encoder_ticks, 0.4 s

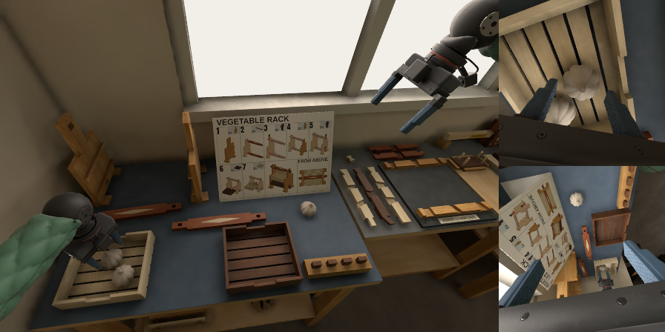R joints 102 51 -82 109 -65 80 -28, 719 -146 405, 2 44 -90, -100 3 0, 110. L joints 58 78 -65 102 82 -84 78, 684 607 57, 0 0 -100, 82 -57 0, 66. Torso joints 641. Camera 327 294 711, 67 -17 -72, -22 -98 2
3204,2628,1118,3285,1304,2962,1727,110,2703,2933,1306,3206,2978,1093,2935,66,641

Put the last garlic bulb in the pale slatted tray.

3204,2627,1118,3284,1304,2963,1726,110,2722,2913,1323,3241,2974,1053,2967,66,641
